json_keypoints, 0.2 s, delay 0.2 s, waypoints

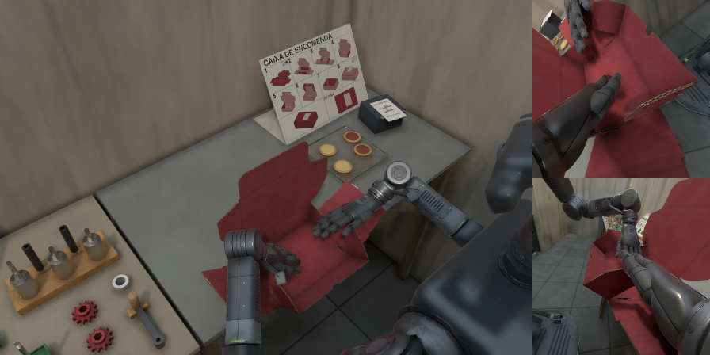R 359 -121 878, -27 46 -84, 40 85 34, 30, tips 56 104 74, 27 143 97, 4 153 102, -17 145 97, -42 120 87. L 416 119 850, 0 19 -98, -9 98 19, 30, tips 55 -104 74, 27 -143 96, 3 -154 101, -17 -145 97, -40 -123 85. Base. Camera -52 499 1838, 55 -44 -71, -62 -78 0
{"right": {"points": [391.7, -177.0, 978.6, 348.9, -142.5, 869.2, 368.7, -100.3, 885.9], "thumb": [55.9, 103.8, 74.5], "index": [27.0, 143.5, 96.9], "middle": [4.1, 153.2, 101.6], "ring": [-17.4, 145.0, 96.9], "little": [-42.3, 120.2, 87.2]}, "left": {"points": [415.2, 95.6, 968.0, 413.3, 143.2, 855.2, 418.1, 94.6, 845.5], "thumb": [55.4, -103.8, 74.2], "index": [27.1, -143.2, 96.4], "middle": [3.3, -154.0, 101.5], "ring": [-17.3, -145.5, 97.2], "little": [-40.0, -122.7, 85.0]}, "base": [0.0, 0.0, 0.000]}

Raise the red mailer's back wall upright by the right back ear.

{"right": {"points": [394.2, -176.7, 972.4, 347.7, -142.7, 864.3, 368.4, -100.6, 879.9], "index": [27.0, 143.5, 97.5], "middle": [3.9, 153.8, 101.1], "ring": [-17.7, 145.3, 96.2], "little": [-44.8, 118.3, 89.3]}, "left": {"points": [415.1, 80.6, 988.2, 411.1, 131.5, 877.7, 414.8, 92.6, 867.1], "thumb": [55.5, -103.7, 74.2], "index": [26.7, -142.8, 97.0], "middle": [8.4, -134.5, 118.3], "ring": [-17.3, -145.0, 98.0], "little": [-40.2, -122.7, 85.0]}, "base": [0.0, 0.5, 0.000]}
